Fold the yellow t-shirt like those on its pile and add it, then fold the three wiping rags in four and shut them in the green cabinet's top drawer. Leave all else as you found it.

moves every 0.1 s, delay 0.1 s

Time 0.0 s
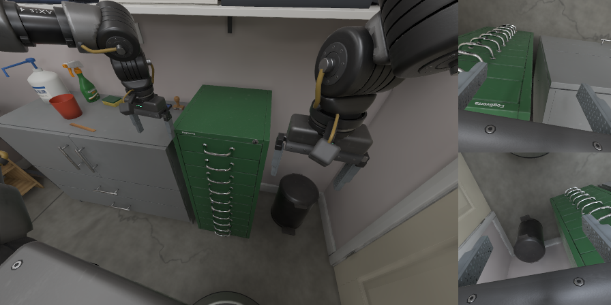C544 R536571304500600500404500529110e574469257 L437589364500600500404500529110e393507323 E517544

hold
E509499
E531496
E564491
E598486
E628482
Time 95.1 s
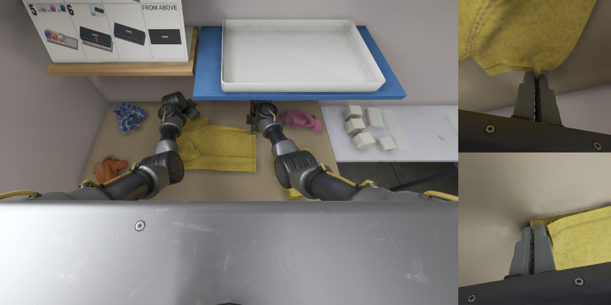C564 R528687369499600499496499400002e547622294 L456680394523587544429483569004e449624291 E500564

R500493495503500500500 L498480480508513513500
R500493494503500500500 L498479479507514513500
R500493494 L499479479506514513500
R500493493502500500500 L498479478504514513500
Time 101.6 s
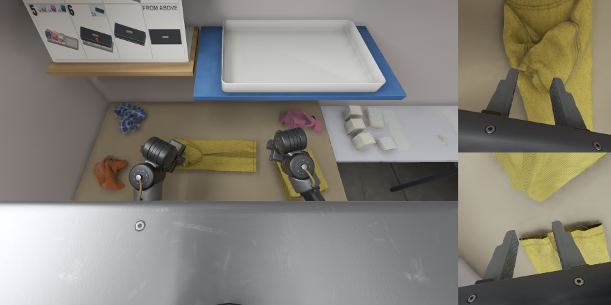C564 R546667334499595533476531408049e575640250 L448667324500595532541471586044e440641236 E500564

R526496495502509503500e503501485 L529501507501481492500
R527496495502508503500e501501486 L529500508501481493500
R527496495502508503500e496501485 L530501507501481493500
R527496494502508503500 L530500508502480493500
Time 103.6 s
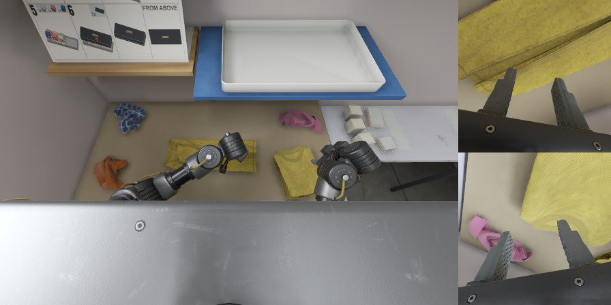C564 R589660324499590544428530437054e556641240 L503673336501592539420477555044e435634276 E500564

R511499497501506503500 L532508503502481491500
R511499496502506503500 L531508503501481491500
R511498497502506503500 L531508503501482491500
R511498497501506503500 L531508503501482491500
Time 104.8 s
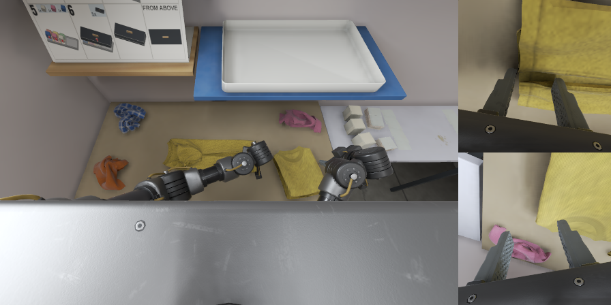C564 R597659323499588547418527449054e553641245 L525686339502591542401495515044e455628282 E500564

L500504500
L500504500
L500504500
hold
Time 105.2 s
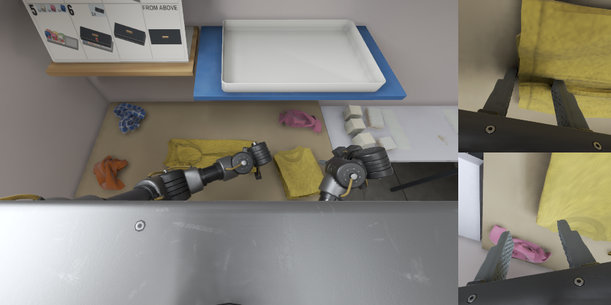C564 R597659323499588547418527449054e554641245 L525687339502591542401495515044e455628283 E500564

hold
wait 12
L499503500500500500497
hold
L498503500
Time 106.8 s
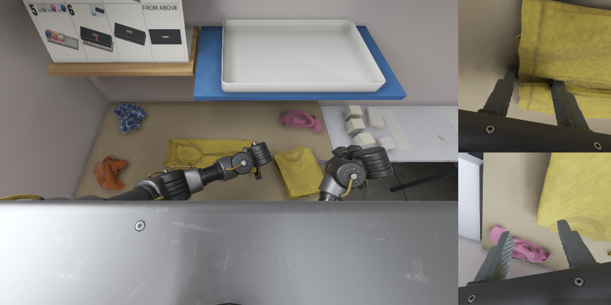C564 R597659323499588547418527449054e554641245 L525687339502590543401495515044e455628283 E500564

L497503500500500501497
hold
L497503501499500501497
L496503501
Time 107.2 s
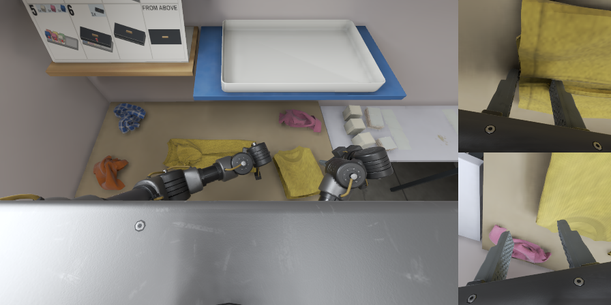C564 R597659323499588547418527449054e554641245 L525687339502590543401495515037e454628283 E500564

L496503501500500500497
L496503501500500500500
L497502501500500500497
hold
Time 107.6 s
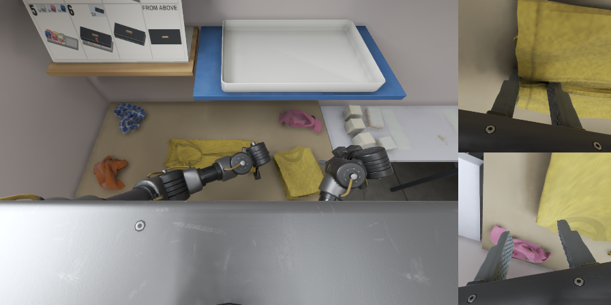C564 R597659323499588547418527449054e554641245 L524688339502590543401495515031e453628283 E500564

L497503501500500500497
hold
L497503500500500500497
hold
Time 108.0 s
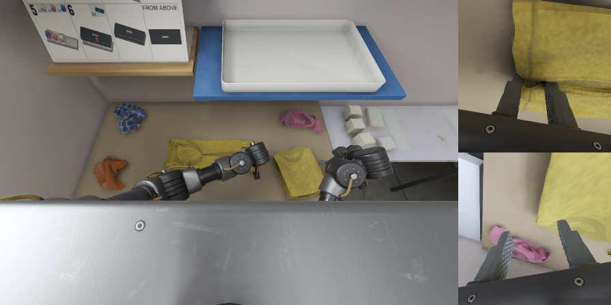C564 R597659323499588547418527449054e554641245 L524687339502590543401495515025e453628283 E500564

L497503501500500500497
hold
L498503501499500500497
L497503501
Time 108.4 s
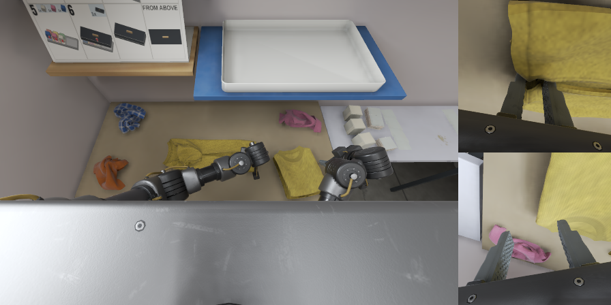C564 R597659323499588547418527449054e554641245 L523687339502590543401495515019e452628283 E500564

L498503501500500500497
L497503501
L498503500500500500497
L497503501
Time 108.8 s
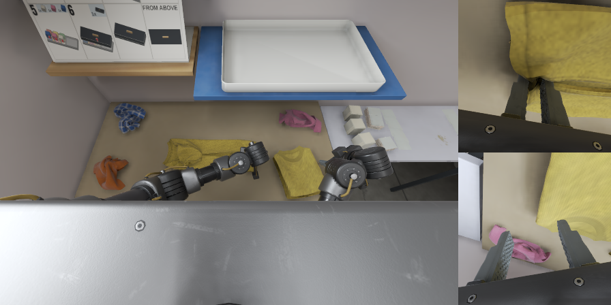C564 R597659323499588547418527449054e554641245 L523687339502590543401495515016e452629283 E500564

L498503501500500500497
L497503500
L498503500500500500497
L497503501
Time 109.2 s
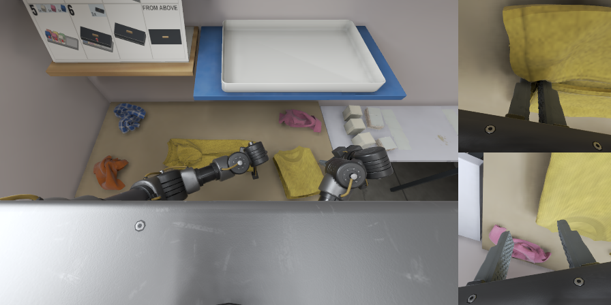C564 R597659323499588547418527449054e554641245 L522687339502590543401495515011e452629283 E500564

hold
L497503501
hold
hold
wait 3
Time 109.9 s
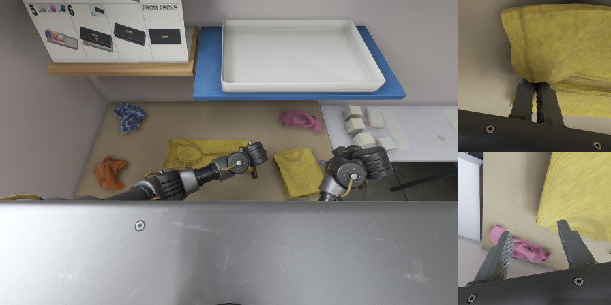C564 R597659323499588547418527449054e554641245 L522687340502590543401496515007e451629283 E500564

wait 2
Le497497505
Le496494511
Le495492516
Le496491518
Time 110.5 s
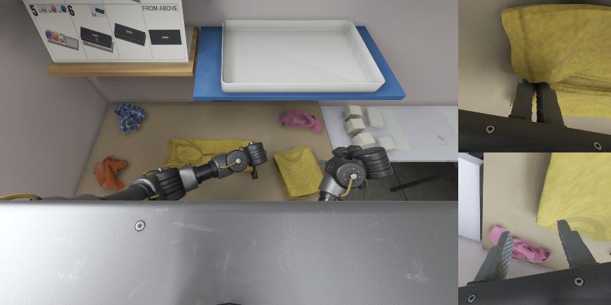C564 R597660323499588547418527449054e553641245 L522688340502590543401495515007e450628284 E500564

Le498489519
L497503500499500501500e501487520
Le503485520
Le505484521
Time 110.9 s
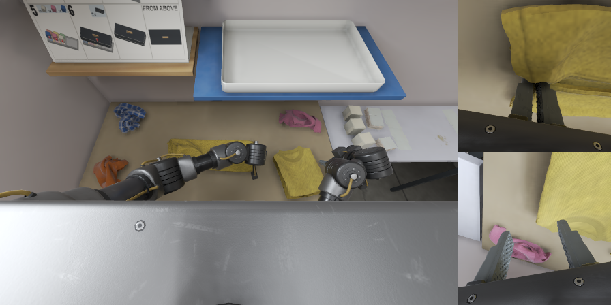C564 R597659323499588547418527449054e554641245 L522687340502590543401495515007e449624291 E500564

Le506482522
Le508479523
Le510477523
Le513474524
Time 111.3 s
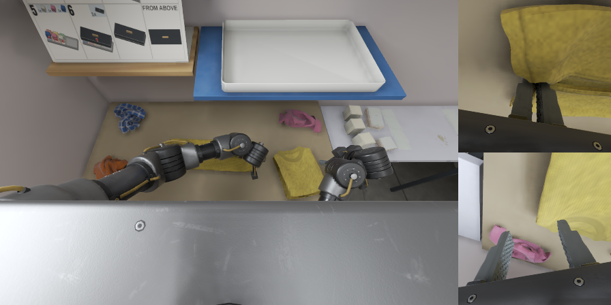C564 R597659323499588547418527449054e554641245 L522687339502590543401495515007e452618299 E500564

Le512475522
L494499500499500500500
L491494500499499499500
L490491500499499498500
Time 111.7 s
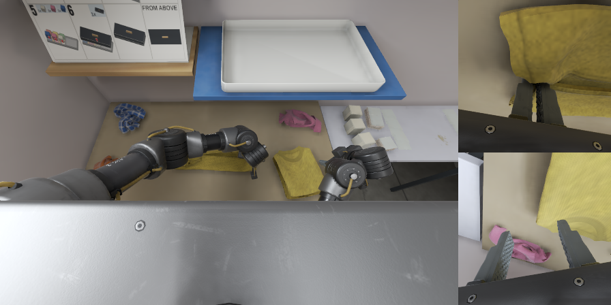C564 R596659323499588547418527449054e553641245 L521687339502590543401495515007e455609307 E500564

L491488500499499497500e488499504
L492488500
L492487500499499498500
L487485500499499498500
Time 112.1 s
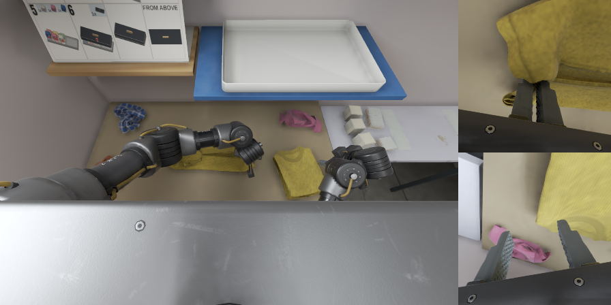C564 R597659323499588547418527449054e554641245 L518683339505591542401499514006e450609308 E500564

L482483500500499497500
L479481500500499497500
L478480500500498498500
L479480500500498498500e485500501
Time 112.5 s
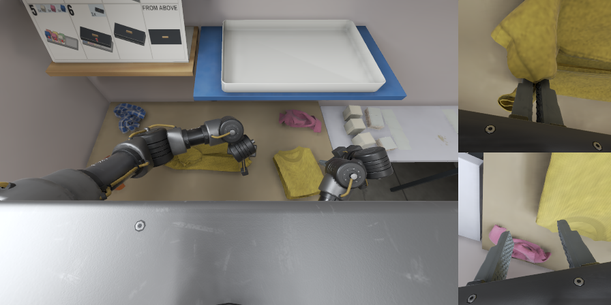C564 R597659322499588547418527449054e554641245 L510675339508591542401503512006e442611308 E500564

L479480500500498498500e484495506
L479483500500499497500e480490511
L476484501500500497500e475485514
L475486500500500497500e471483515
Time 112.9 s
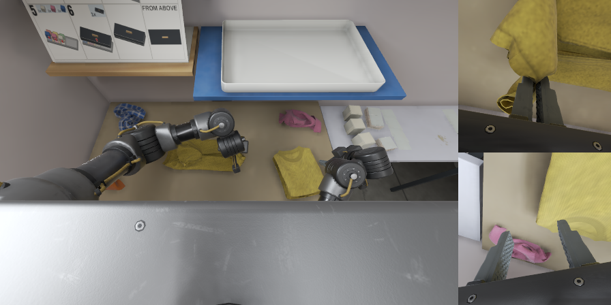C564 R597659323499588547418527449054e553641245 L503669339510590542401506511006e436609310 E500564

L475485500500500496500e469483512
L476486499500500496500e468483510
L475487500500500496500e466482509
L473489501500501496500e462480508
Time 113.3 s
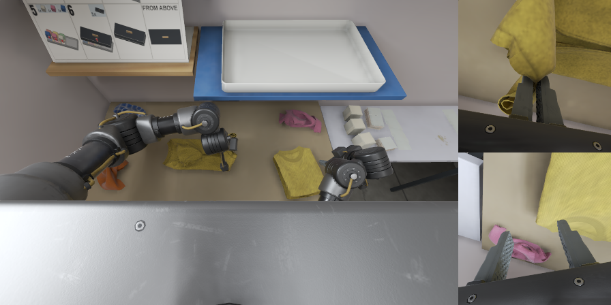C564 R597659322499588547418527449054e554641245 L494664339514589543401511511006e425604314 E500564

L470492501500501495500e456482503
L468490505501501494500e452485496
L498500499500500500500
hold
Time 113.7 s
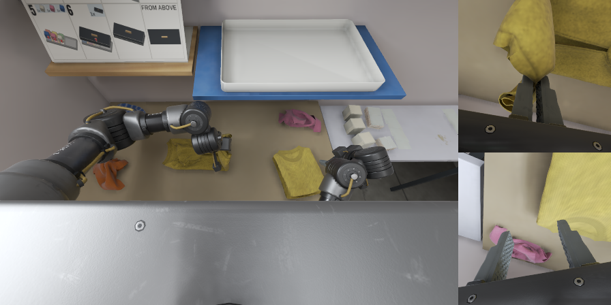C564 R597659322499588547418527449054e554641245 L490663338516590541401512512006e417600316 E500564

hold
hold
L500500500
hold
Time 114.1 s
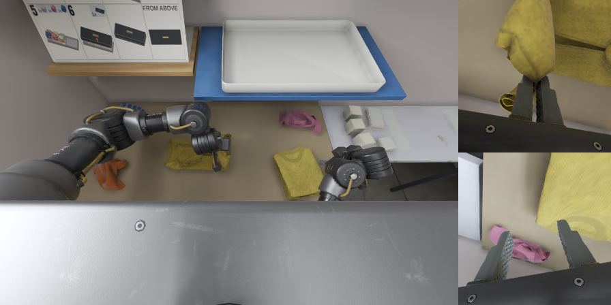C564 R597659323499588547418527449054e554641245 L489663338516590542401512512006e418600316 E500564

R501501500 L502500500500501500500
R501500499
hold
hold
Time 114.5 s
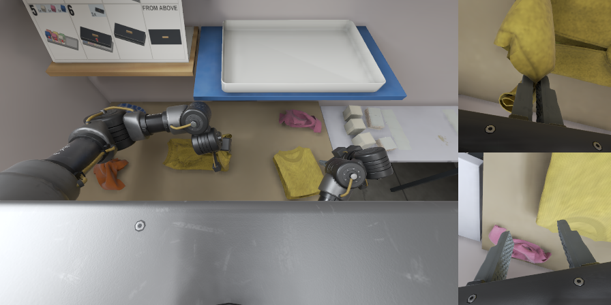C564 R597660322499588547418527449054e553641245 L490663338516590541402512512006e417600316 E500564

R500500500
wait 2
Le500507496
Le500512492
Le501514490
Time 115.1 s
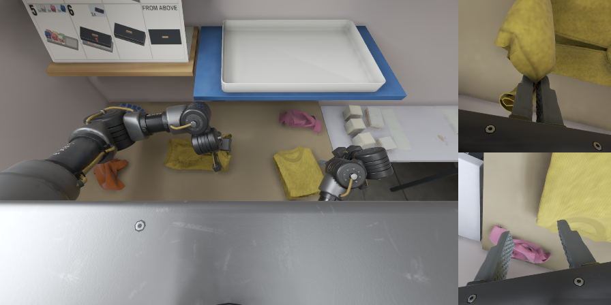C564 R597659322499588547418527449054e554641245 L490663338516589541402512512006e417600315 E500564

hold
L499500500
hold
hold
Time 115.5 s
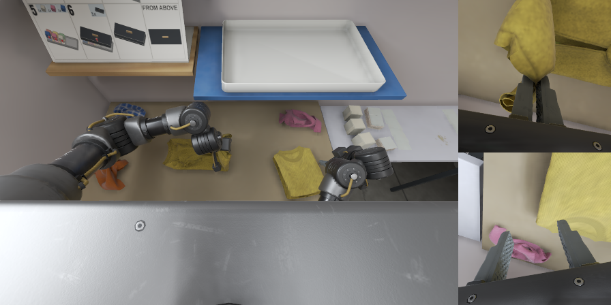C564 R597659322499588547418527449054e554641245 L490663338516590541402512512006e418604313 E500564

hold
hold
hold
L499502498501502495500
L496505495503504491500
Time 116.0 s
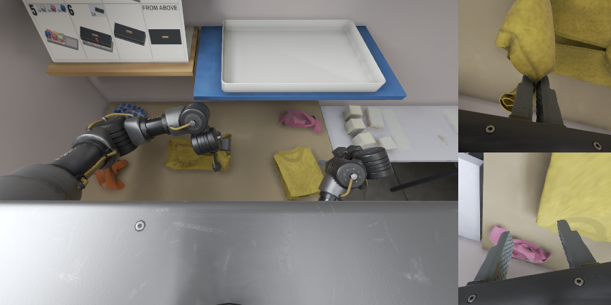C564 R597660322499588547418527449054e553641245 L490663338518589542402514513006e416604312 E500564

L493506494504506488500
L491504494504506487500
L486502498502505488500
L481500500500504490495
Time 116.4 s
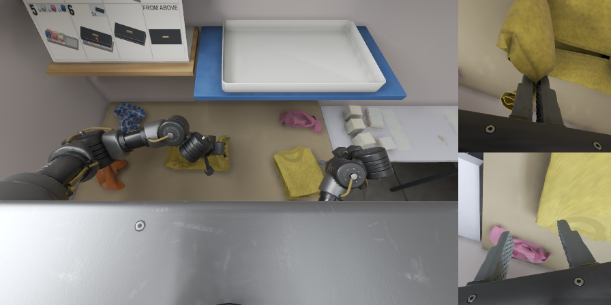C564 R597659322499588547418527449054e554641245 L487665336534584543406527520006e398608302 E500564

L478499503499504491500
L477499502498504492500
L476499502498503492500
L476498502498503492500
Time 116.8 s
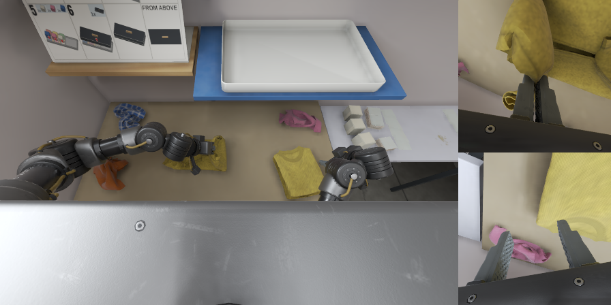C564 R597659322499588547418527449054e554641245 L479665336543581540410536524005e387606296 E500564

L475501502497503492500
R500500500 L473503502496502494500
L471504503496502495500e476486489
L471504502495501495500
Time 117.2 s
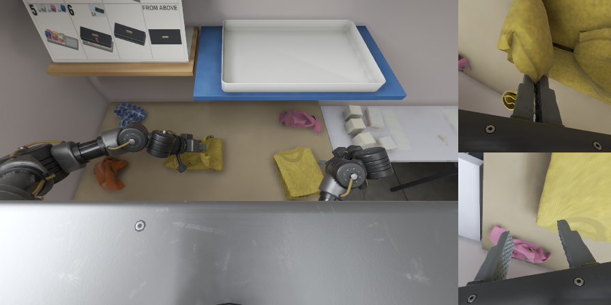C564 R597659322499588547418527449054e554641245 L468666337552578535414546525005e374602289 E500564

L471505502495501495500
L472504502495501495500
L473506502495501496500
L476508502495500497500
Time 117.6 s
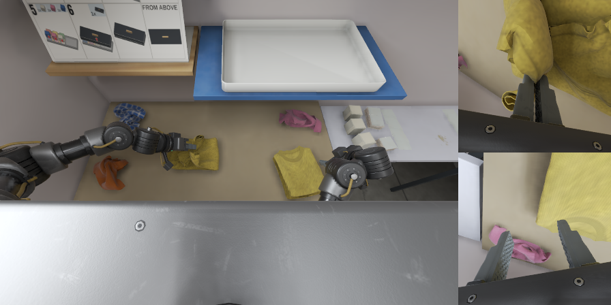C564 R597659322499588547418527449054e554641245 L459667338556577530417552523004e368598286 E500564

L477509501495499498500
L478509501495499499500
L477509502494499499500
L479509502494499499500
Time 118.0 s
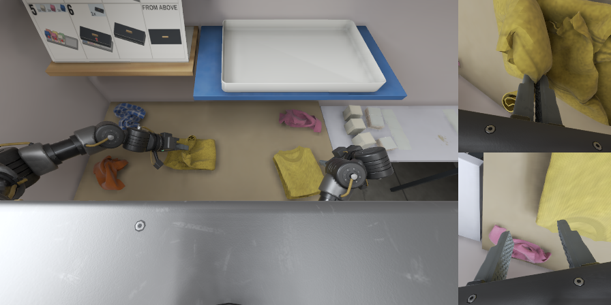C564 R597659322499588547418527449054e554641245 L450670338558577525419555519004e365596283 E500564

L481509502495499499500
L484509501497499499500
L485510501497499500500
L486510500
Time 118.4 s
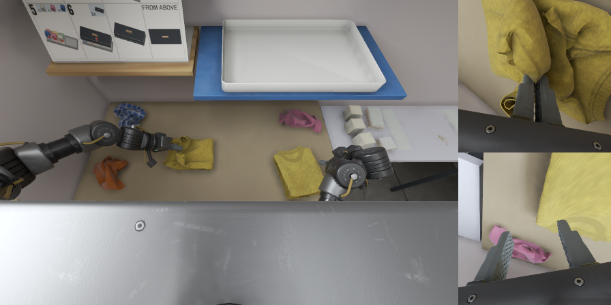C564 R597659322499588547418527449054e554641245 L443674339559578521419557515004e364595282 E500564

L485510501497500500500
L486510500497500500500
L485510501497500500500
L487510500497500500500
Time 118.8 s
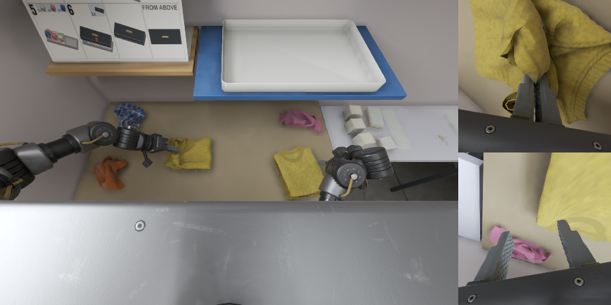C564 R597659322499588547418527449054e554641245 L437678339559579518419558512004e363594282 E500564

L491506501
hold
L499500500
L500500500
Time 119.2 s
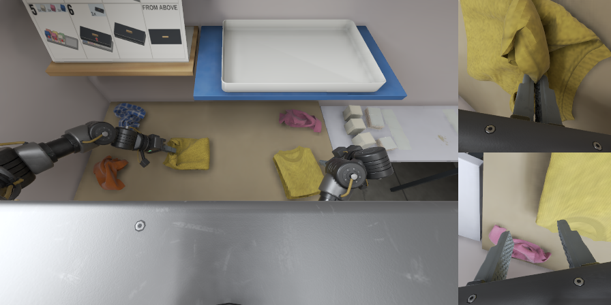C564 R597659322499588547418527449054e554641245 L435680340559579517419558511004e364595282 E500564

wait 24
L499500500500500500522
L497500500
L494501500500500503500
L491503500500499506500e497494502
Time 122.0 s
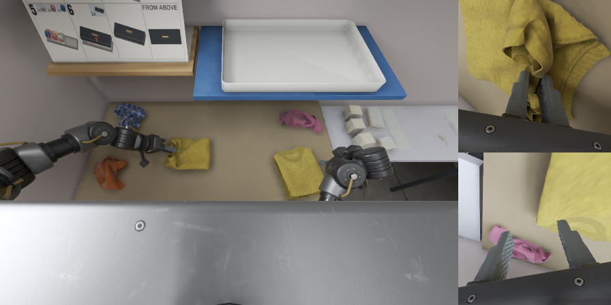C564 R597659322499588547418527449054e554641245 L434680340558580517419557511027e363594282 E500564

L489503500500498508500
L487504500500498508500
L487503500500499506500
L485503499500499505500
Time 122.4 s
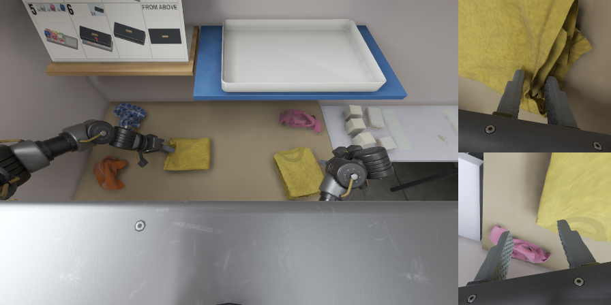C564 R597659322499588547418527449054e554641245 L429681340550585518413549510026e362592283 E500564

L484502499500499505500
L484501500500499505500
L484501500500499505500
L484500500500499504500
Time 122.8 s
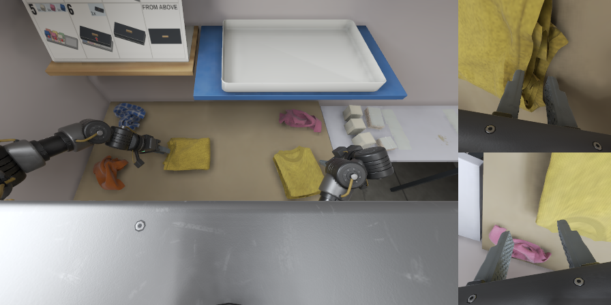C564 R597659322499588547418527449054e554641245 L424682340545587519411544509026e361591282 E500564

L484491496502500502500
L484480493504500499500
L484473490505501498500
L485471490505501497500
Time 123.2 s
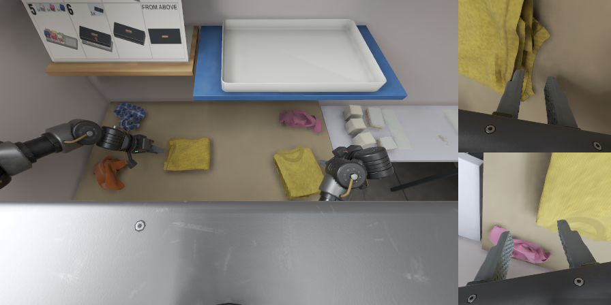C564 R597659322499588547418527449054e554641244 L418677338543588522410542509026e357588279 E500564

L485471490505501497500
L485473491505500497500
L491482494504500498500
L496492497
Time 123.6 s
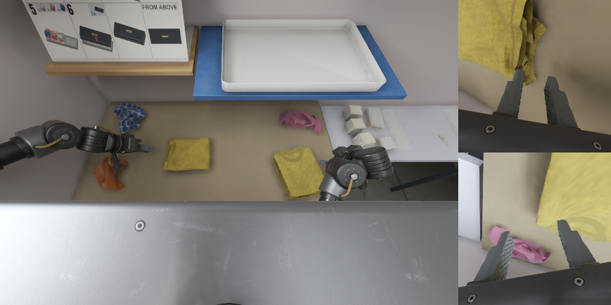C564 R597659322499588547418527449054e554641245 L412667334546584527411545513026e350580271 E500564

L500499499
hold
hold
R500498500e499497500 L500498500
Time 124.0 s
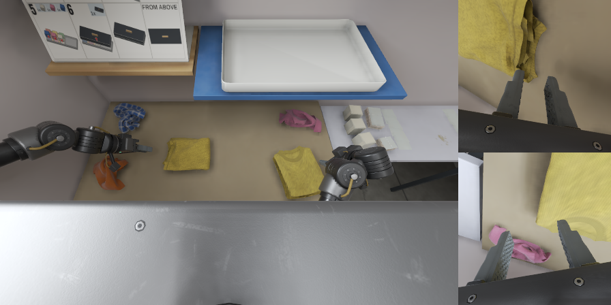C564 R597659322499588547418527449054e554641245 L412666334547584528412545514026e349578269 E500564

R500492500e499491500 L500493500e500490502
R500484500e499483500 L500484500e500482502
R500476500e501478500 L500476500e500476501
R500470500e506476498 L501469500e499473500
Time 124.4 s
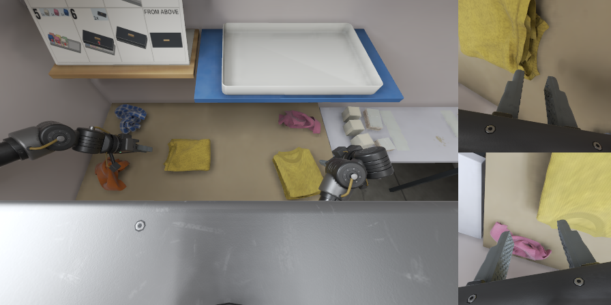C564 R597659322499588547418527449054e554642245 L412666334547584528412545514026e349579269 E500564

R500470499e505476498 L500470500e499473500
R500473499e503476499 L500473500e499474500
R500476500e500476500 L500476500e500476500
R500477501e499476501 L500477500e500476500
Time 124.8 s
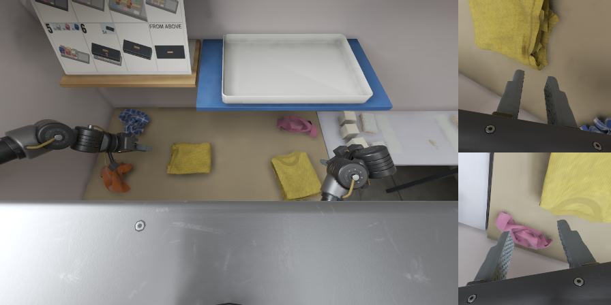C564 R597657322499588547418527449054e556641244 L412664334547584528412545514026e348577269 E500564

R500477500e499476501 L500477500e500477500
R501479500e498476501 L500478500e501478500
R500483499e493475502 L500483500e502480501
R500491500e493484502 L500491500
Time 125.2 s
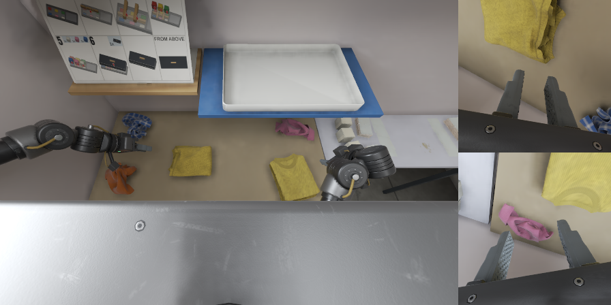C564 R597658322499588547419527449054e556642244 L412665334547584528412545514026e348578269 E500564

hold
hold
hold
hold
